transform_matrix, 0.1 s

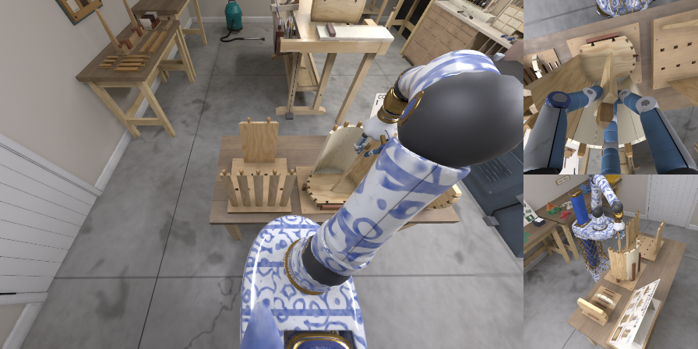R 418 -210 370, 0 2 -100, 66 75 1, 6, tips 0 -20 146, 5 3 146, -6 4 146. Base. Head 0 58. Camera 9 151 861, 53 0 -85, 0 -100 0
matrix: -0.749 0.663 -0.002 0.418 0.663 0.749 0.018 -0.210 0.013 0.012 -1.000 0.370; gripper: 0.006; thumb: 0.000 -0.020 0.146; index: 0.005 0.003 0.146; middle: -0.006 0.004 0.146
base: 0.000 0.000 0.000
head: 0.001 1.013

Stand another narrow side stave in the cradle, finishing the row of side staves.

matrix: -0.782 0.623 -0.002 0.396 0.623 0.782 0.009 -0.261 0.007 0.005 -1.000 0.370; gripper: 0.007; thumb: 0.000 -0.005 0.139; index: -0.013 -0.008 0.131; middle: 0.012 -0.007 0.132
